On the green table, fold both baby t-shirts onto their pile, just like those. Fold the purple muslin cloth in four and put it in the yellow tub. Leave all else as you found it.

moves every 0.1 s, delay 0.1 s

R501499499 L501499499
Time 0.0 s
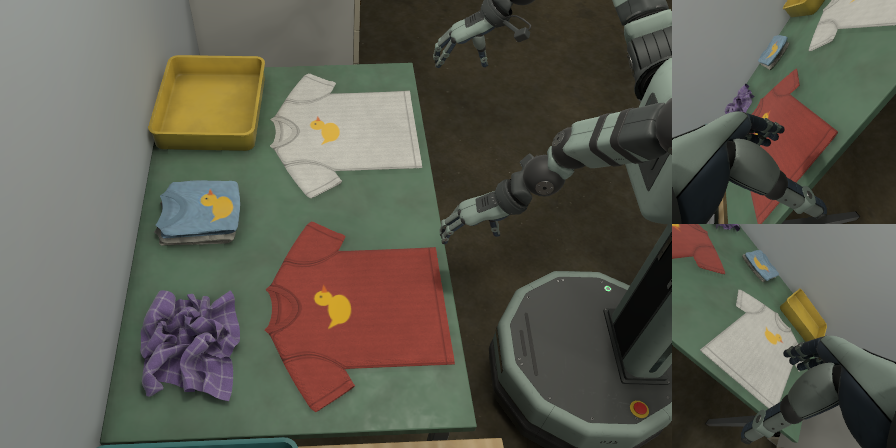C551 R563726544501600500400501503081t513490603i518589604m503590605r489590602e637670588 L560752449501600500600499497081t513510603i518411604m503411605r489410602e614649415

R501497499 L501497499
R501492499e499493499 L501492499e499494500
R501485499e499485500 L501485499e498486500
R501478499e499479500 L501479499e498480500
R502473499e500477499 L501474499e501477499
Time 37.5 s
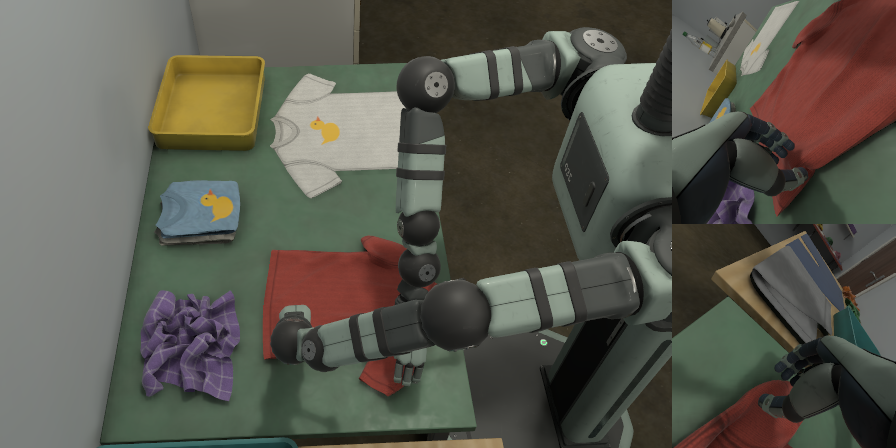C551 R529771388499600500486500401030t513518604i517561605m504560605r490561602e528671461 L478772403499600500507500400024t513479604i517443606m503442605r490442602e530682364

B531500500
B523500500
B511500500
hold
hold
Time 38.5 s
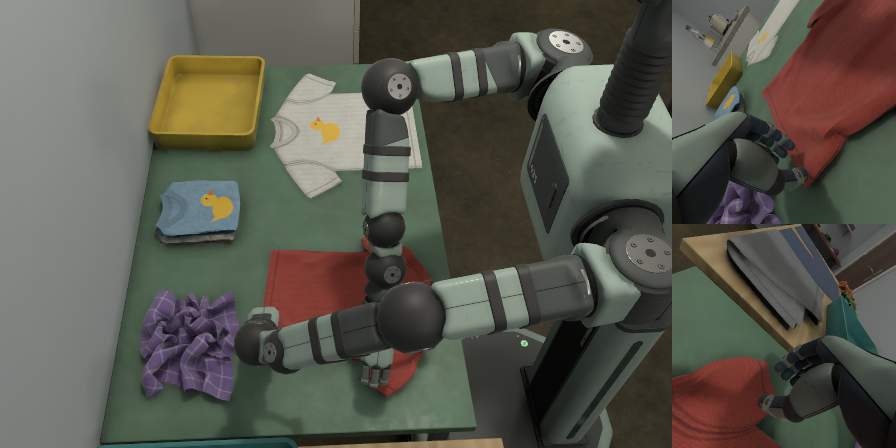C551 R516772388500600500486500401030t513518604i517561605m504560605r490561602e518671461 L466773402500600500507500400024t513479604i517443606m503442605r490442602e521682363

hold
hold
hold
R500502501 L501502501
R501505501 L501504501
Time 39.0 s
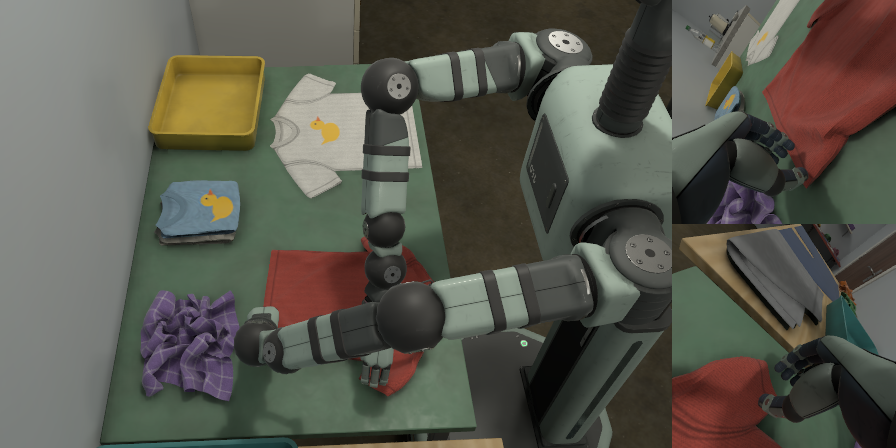C551 R516772388500600500486500401030t513518604i517561605m504560605r490561602e518671461 L466773402500600500507500400024t513479604i517443606m503442605r490442602e521682363

R501509501 L502507502
R501512500 L502509502
R501513500 L502511501
R501513500 L502511501
R500510501 L502508501
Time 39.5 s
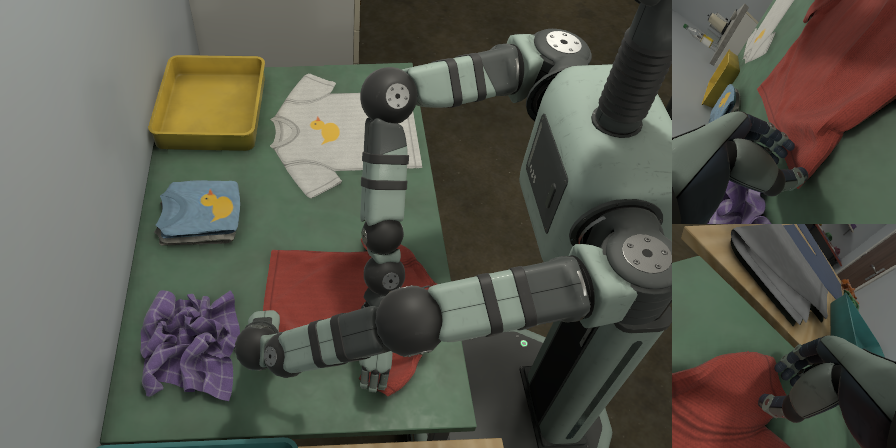C551 R516777388500600500486500401030t513518604i517561605m504560605r490561602e518676460 L466778403500600500507500400024t513479604i517443606m503442605r490442602e521688364

R501507501 L501505501
R501503501
L502501501
hold
Li501499500
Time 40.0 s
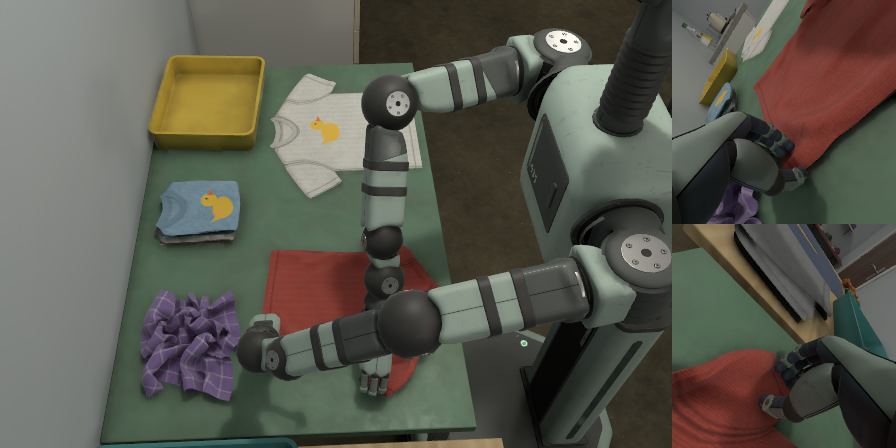C551 R516779387499600500486500401030t513518604i517560605m504560605r490561602e518678459 L466780403499600500507500400023t513479604i517443605m503442605r490442602e521689365

hold
Rt500502500i500498500m500498500r500497500 Lt500497500i500503500m500502500r500504500
Rt500505500i500496500m500495500r500495500 L502501500t500495500i500505500m500504500r500506500
L502502500m500504500
Rt500505500i500496500m500495500r500495500 Lt500496500i500506500m500504500r500506500
Rt500505500i500496500m500495500r500495500 Lt500496500i500505500m500504500r500506500
Ri500496500m500495500r500495500 Lt500496500i500506500m500504500r500506500
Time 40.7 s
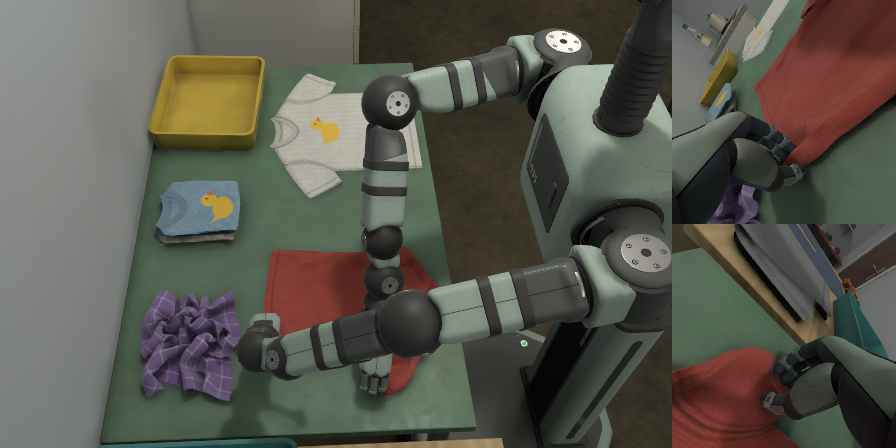C551 R516779388500600500486500401021t512522604i517557605m504555605r490555602e518678459 L466780403499600501507501400013t513474605i518448606m503447605r490449603e521690365

Rt500504500i500496500m500495500r500495500 Lt500495500i500506500m500504500r500506500
Rt500505500i500496500m500495500r500495500 Lt500495500i500506500m500504500r500506500
Rt500505500i500496500m500495500r500495500 Lt500495500i500507499m500504500r500506499
Rt500506500i500496500m500495500r500495500 Lt500494500m500505500r500506499
Rt500506500i500495500m500495500r500495500 Lt500493499i500502499m500505500
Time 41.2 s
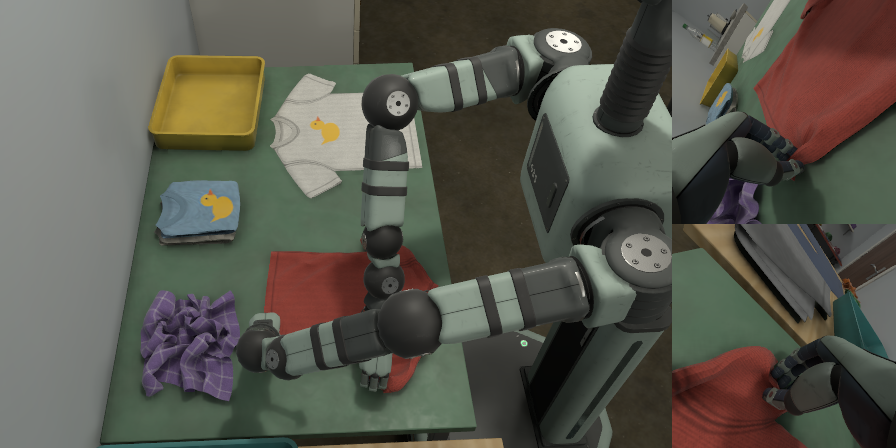C551 R516779388500600500486500401009t512527605i517550605m504547605r490547602e518677459 L466779403499600501507501400003t513470606i518455606m503453605r489459602e521690365

Rt501506500i500495500m500495500r500495500 Lt500493499m500505500
Rt501507500i500495500m500495500r500495500 Lt500497499m500506500
Rt501507499i500495500m500495500r500495500 Lt500492498i500505499m500502499
Rt500503499i500495500m500494500r500495500 Lt501479492i499512496m500505497
Ri500494499m500495499 Lt503468485i498518492m501508495
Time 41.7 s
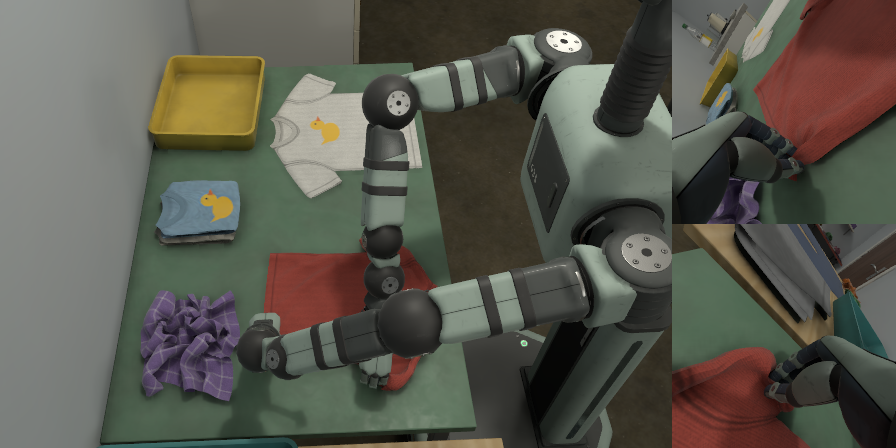C551 R516779388500600500486500401001t512530606i517545606m504542606r490541603e518677459 L466779403499600500507501400001t513469606i518454606m503456606r489461602e521690365

Ri500493498m500498499 Lt504463480i498521489m501510494
Rt501516495m500496497
Rt503528489i499489495m501493496
Rt505537481i498483491m501490494 Li498521490
Rt505536481
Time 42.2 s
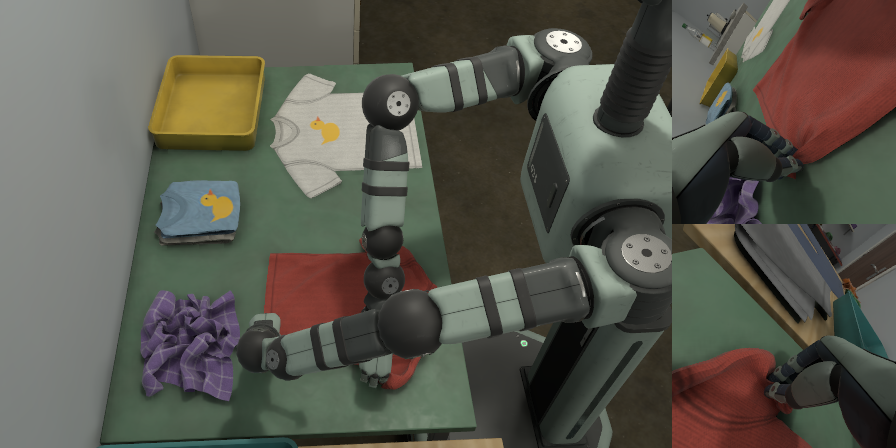C551 R516779388499600500486500401000t513532605i518542606m504541606r490538602e518677459 L466779403499600500507500400000t513467606i518454606m504456605r489462602e521690365

hold
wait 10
R501499501 L502501499
R501495502500499499500 L502499499
R501489503 L502497499
R501483505500499500500 L502494499
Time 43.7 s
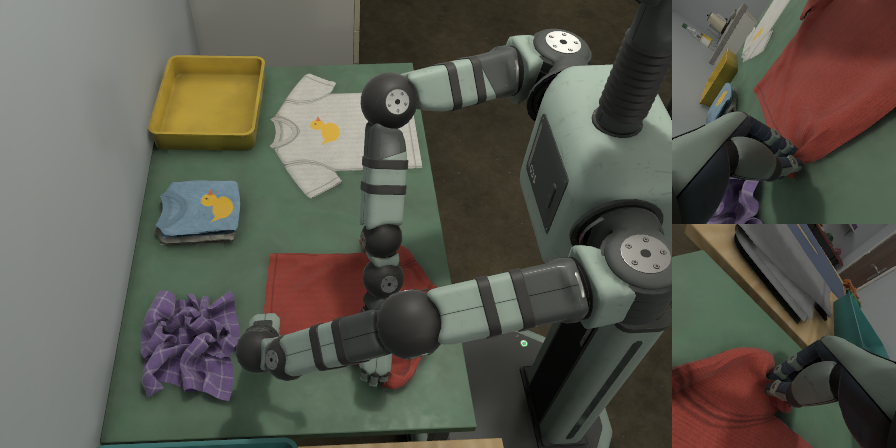C551 R516777388500600500487500401000t513533605i518543606m504541606r490538602e518675460 L466779403500600500507500400000t513467606i518454606m505456605r489462602e521689365

R502480507500498501500 L502491500
R502480509 L502490500
R501482511500498500500 L502492501
R501484512500497500500 L502493502
R501486515500497500500 L501493504
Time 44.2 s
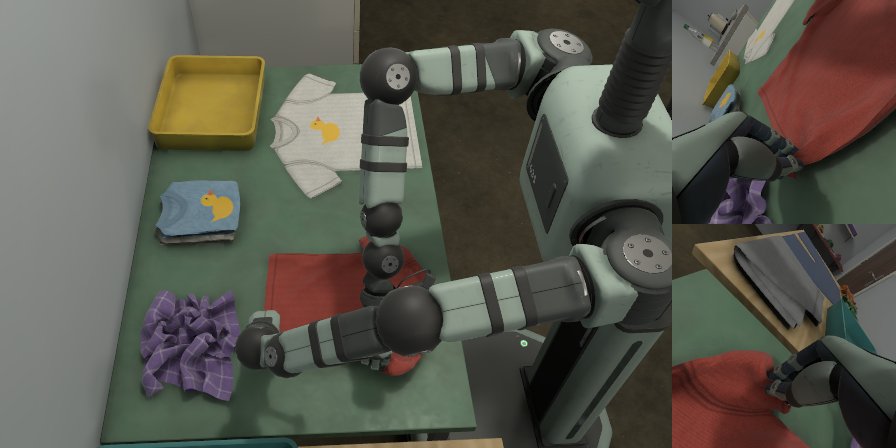C551 R516768393500600500490500400000t513533605i518543606m504541606r490538602e518666465 L466775403500600500507500400000t513467606i518454606m505456605r489462602e521684364

R502487519500496500500 L501494505
R502488522500496499500e498491521 L501495508
R502490523500496499500 L501495509500501500500
R502493523500495500500 L501495509
R501496523500495500500 L501497509500501500500
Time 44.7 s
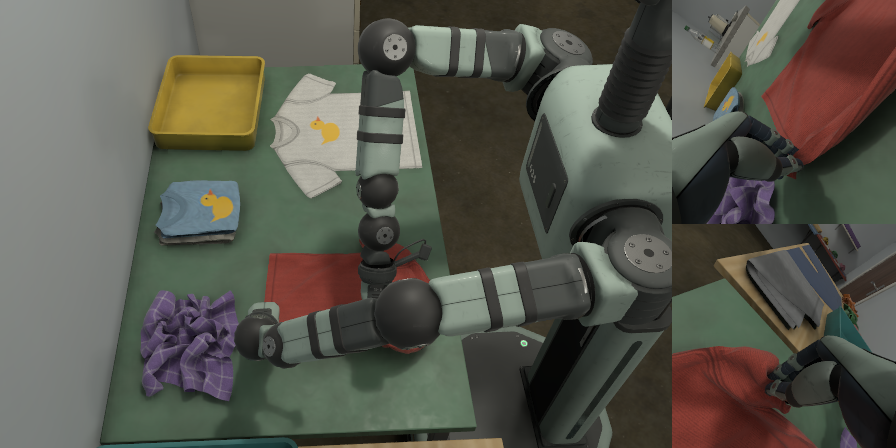C551 R517763402500600500497500400000t513533605i518543606m504541606r490538602e517661473 L466773406500600500506500400000t513467606i518454606m505456605r489462602e520683365

R501499522500496500500 L502499509500501500500
R501503521500496500500 L502500508
R501506521500496500500 L501501508500501500500
R502510522500496500500 L502502509
R501512520500496500500 L502503509
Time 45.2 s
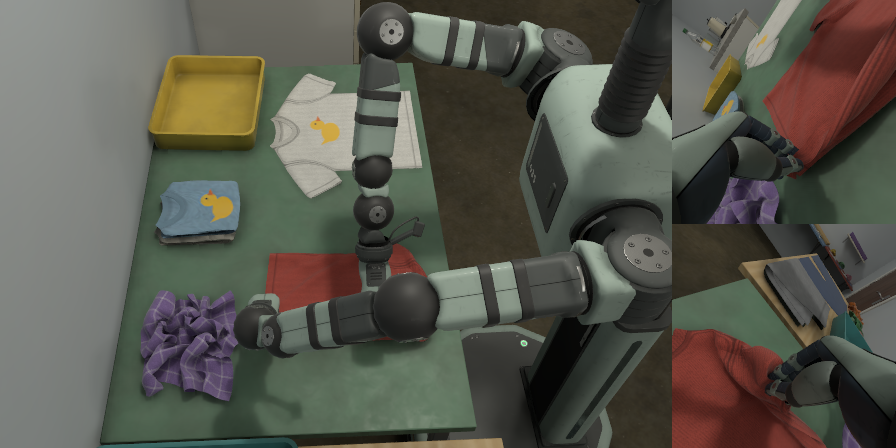C551 R517764414500600500505500400000t513533605i518543606m504541606r490538602e517659481 L466773410500600500504500400000t513467606i518454606m505456605r489462602e520684368

R501513518500496500500 L502503508
R502514516500497500500 L502504507
R502515514500498500500 L501504506
R501516511500498500500 L501505505
R501515509 L502505504
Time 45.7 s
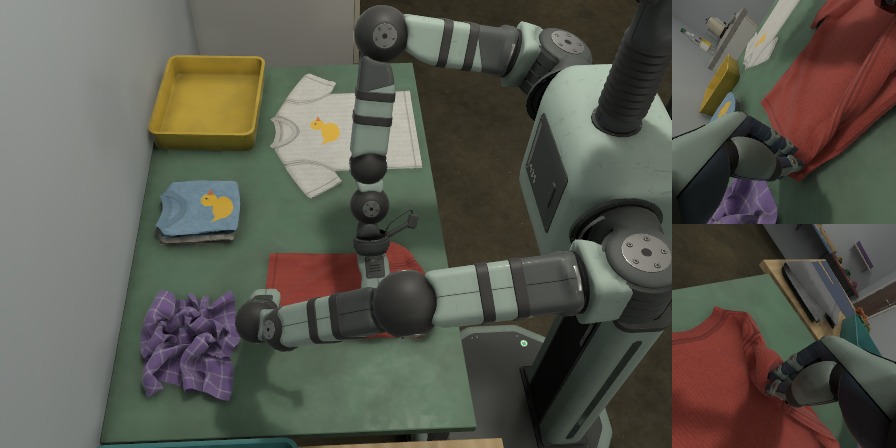C551 R517772423500600500510500401000t513533605i518543606m504541606r490538602e516664486 L466776414500600500504500400000t513467606i518454606m505456605r489462602e520686370

R502512506500499500500 L502503503
R501508503500499500500 L501502502
R501504502
L502500500500501500500
hold
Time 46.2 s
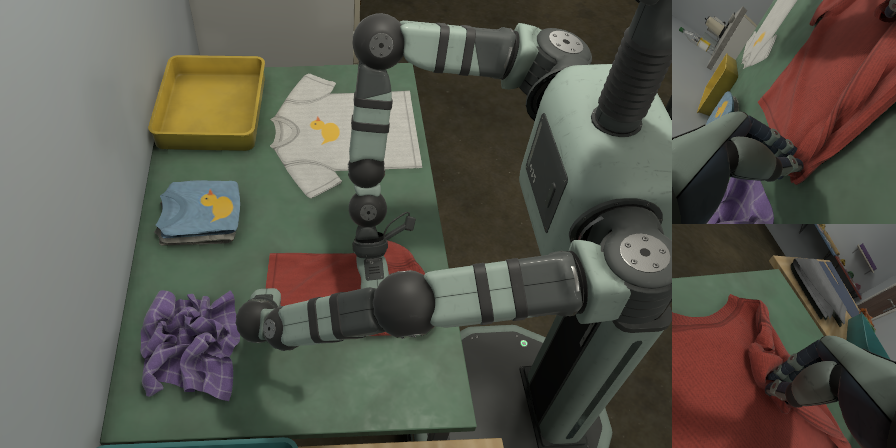C551 R517776425500600500512500401000t513533605i518543606m504541606r490538602e516668487 L466777415500600500504500400000t513467606i518454606m505456605r489462602e520689372

hold
hold
hold
L502499499
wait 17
R501500500499500500500t504531483i498483491m501491494r499502500 Lt504467483i498519491m499508496r500499501
R501500501498500500500t501515493i499497497m500503498r499509501 Lt501484492i499505497m499497499r499489502
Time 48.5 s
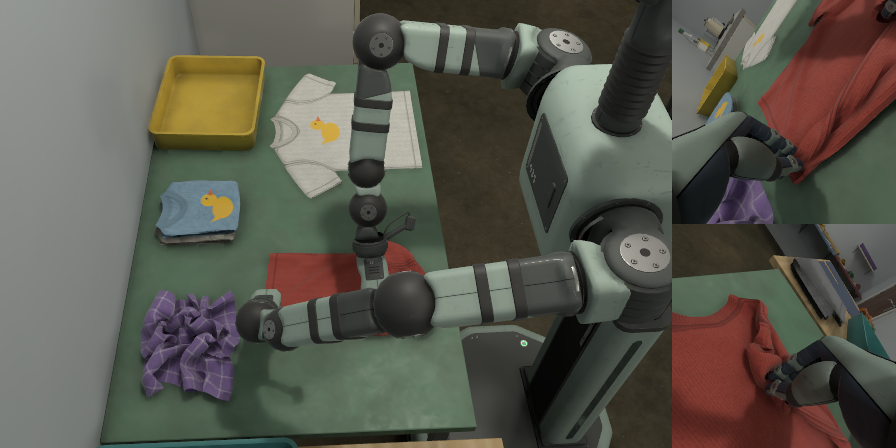C551 R517776425500600500512500401000t513533605i518543606m504541606r490538602e516668487 L466777415500600500503500400000t513467606i518454606m505456605r489462602e520689372

R501499502497500500500t500489500i500516501m500522502r499523501 L502499501t500510499i500487500m499484500r498476502
R501499502496500500500t500475500i500521500m501527501r499525501 L501499502t500522499i500476500m501480500r498472500
R501500502497500500500t500472500i500520499m501521499r500523500 L501499503t500527500i500479499m501483500r500480499
R501500503497500500500t500482500i500515499m501512498r501512499 L502499503t500519500m500487500r502491498
R501499503t500494499i500507499r501506499 L502498503t500508500i500496499m500493500r502496499
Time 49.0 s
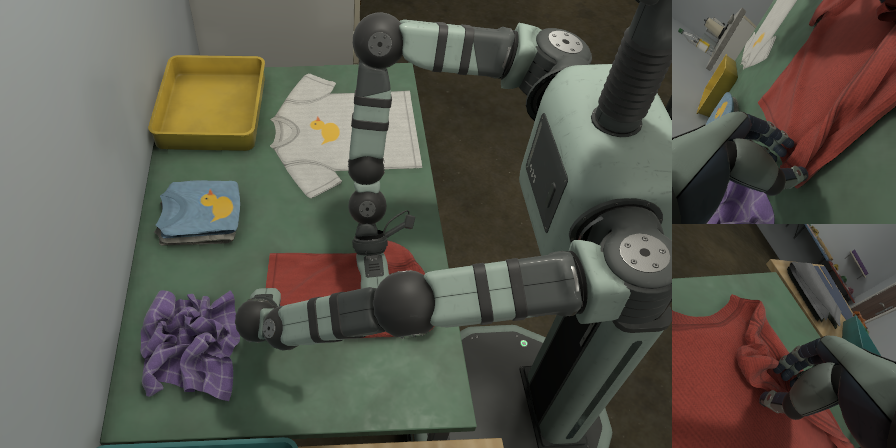C551 R517776426501600494512494401039t513513605i518564605m503565605r488565604e516670491 L466778416500600500503500400039t513487605i518433606m504436605r488434603e520689373

R501499504498500500500t500499500i500503500r501502499 L502498503t500501500m500497500
R501499504498500500500 L502498504
R502500504498500500500 L502499505
R502500505 L501498505
R501499505499500499500 L501498505
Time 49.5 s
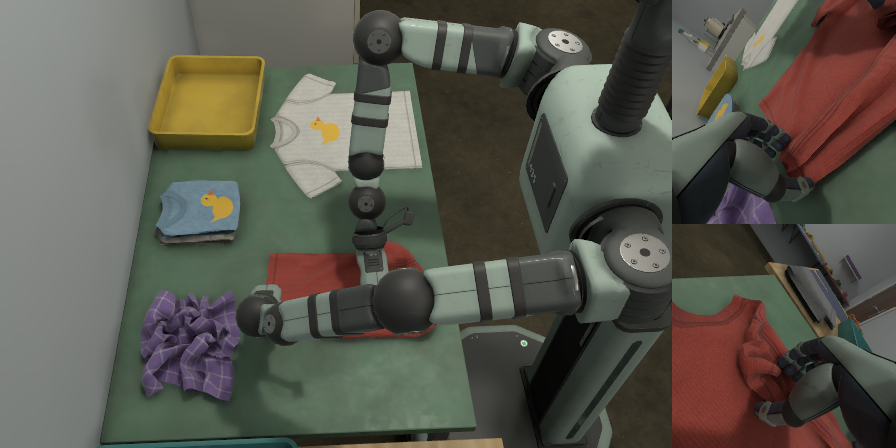C551 R517776428501600491512491401047t513509604i518569605m504569605r490569602e516671494 L466777418500600500503500400046t513490605i518431605m504431605r489431602e520689374

R501498505 L502498505
R501499506 L502499505
R501499508 L501498507
R501499510 L502498509500499500500
R501499513 L502498512
